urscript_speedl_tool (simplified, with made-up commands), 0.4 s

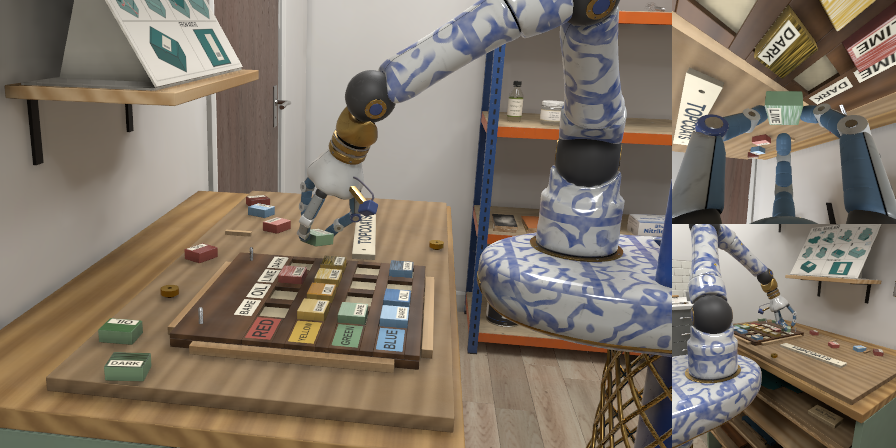R -27 328 1099, -32 88 34, -95 -28 -16, 35, tips 0 -28 147, 24 14 146, -18 10 145. Base. Camera 418, 1 28 96, 100 -3 0

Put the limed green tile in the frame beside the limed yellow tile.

speedl(in_tool([0.172, -0.111, -0.111, 0.49, -0.35, 1.23]), a=5)
rq_move(219)
set_thumb([0.000, 0.000, 0.000])
set_index([0.000, 0.000, 0.000])
set_middle([0.000, 0.000, 0.000])
set_base([0.000, 0.000, 0.000])
